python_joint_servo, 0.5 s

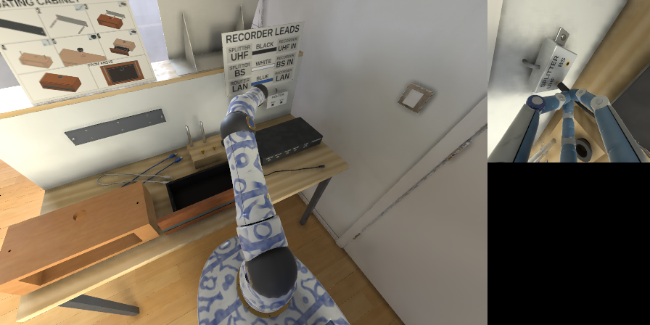R joints 15 62 -44 57 -105 -49 -62, 725 -362 940, 63 -9 -77, -77 11 -63, 0, tips 0 -4 144, 7 3 147, -7 3 146. Torso joints 501. Base. Camera 5 107 1523, 55 -37 -75, -55 -83 0
arm.servo_j([0.260, 1.080, -0.763, 0.993, -1.834, -0.860, -1.076])
arm.gripper.move(0.000)
arm.move_thumb(0.000, -0.004, 0.144)
arm.move_index(0.007, 0.003, 0.147)
arm.move_middle(-0.007, 0.003, 0.146)
torso.move(0.501)
base.move(0.000, 0.000, 0.000)

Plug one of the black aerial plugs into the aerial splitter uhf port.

arm.servo_j([0.081, 1.081, -0.859, 1.116, -1.892, -0.601, -1.152])
arm.gripper.move(0.042)
arm.move_thumb(0.000, 0.021, 0.125)
arm.move_index(-0.029, -0.017, 0.111)
arm.move_middle(0.027, -0.016, 0.113)
